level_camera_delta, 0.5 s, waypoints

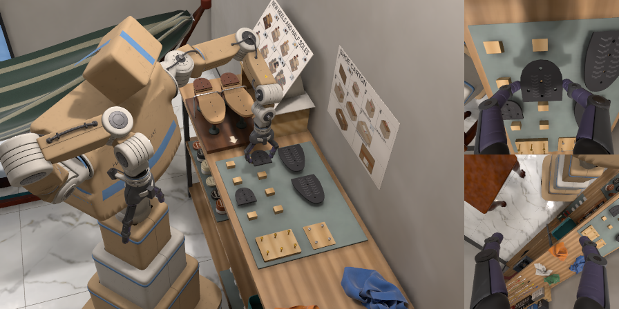R -206 1119 869, 0 100 0, 51 0 86, 126, tips 0 -74 146, 0 74 147. L 129 1530 1479, 1 100 0, 96 -1 29, 67, tips 0 42 146, 0 -41 146. Base. Camera 1619, 1 72 70, 100 -1 0

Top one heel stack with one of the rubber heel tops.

R500500501500500500500t500500500i500500500 L408415643500499501485t500497500i500505500
